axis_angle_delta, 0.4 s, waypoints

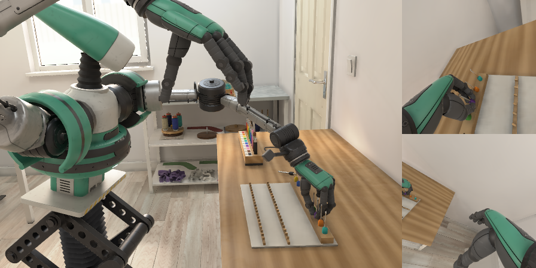R 482 -387 434, 0 0 -100, 100 0 0, 96, tips 15 -12 123, 21 106 124, 4 106 125, -13 107 122, -28 104 102. L 677 17 41, 4 -1 -100, -84 55 -4, 4, tips 15 -37 124, 24 -56 126, 6 -56 125, -10 -40 62, -21 -40 56. Base. Camera 603 -880 522, -24 93 -28, 97 24 -5

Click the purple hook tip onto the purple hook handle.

right position: 0.0 0.0 0.0; rotation: 0.12 0.40 -0.91 0.1
left position: 0.0 0.0 4.9; gripper: 0.0; thumb: 0.1 -1.2 -0.4; index: -0.1 0.7 -0.2; middle: 0.0 0.5 -0.2; ring: 0.0 -0.1 -0.4; little: 0.0 0.0 -0.3
base: 0.0 -0.1 0.0
